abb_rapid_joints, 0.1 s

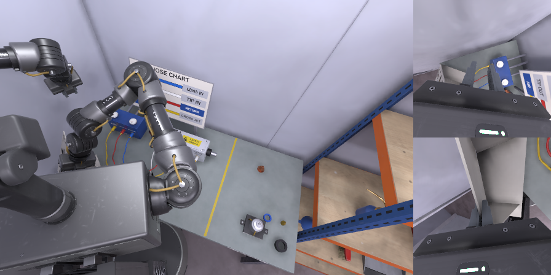R joints 100 -6 -104 119 -43 -6 14, 289 144 264, -17 47 -87, 29 -82 -50, 3. L joints 125 5 -122 91 -72 11 18, 615 139 399, 36 22 -91, 48 -88 -2, 27. Torso joints 888. Base. Camera -106 -240 1063, 51 -19 -84, -22 -97 9
T_ROB_R: MoveAbsJ [100.4,-6.4,-104.0,118.7,-42.9,-5.5,13.7], vmax, fine, tool0;
T_ROB_R: g_MoveTo 2.9;
T_ROB_L: MoveAbsJ [124.5,5.3,-121.6,90.6,-72.4,11.3,18.5], vmax, fine, tool0;
T_ROB_L: g_MoveTo 26.6;
Set_torso [888.0];
Set_base [0.0,0.0,0.0];

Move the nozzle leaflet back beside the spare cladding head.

T_ROB_R: MoveAbsJ [100.5,-2.1,-104.3,124.9,-42.2,-3.1,5.8], vmax, fine, tool0;
T_ROB_R: g_MoveTo 0.0;
T_ROB_L: MoveAbsJ [124.5,5.1,-121.6,90.4,-72.4,11.3,18.5], vmax, fine, tool0;
Set_base [0.1,0.0,0.0];
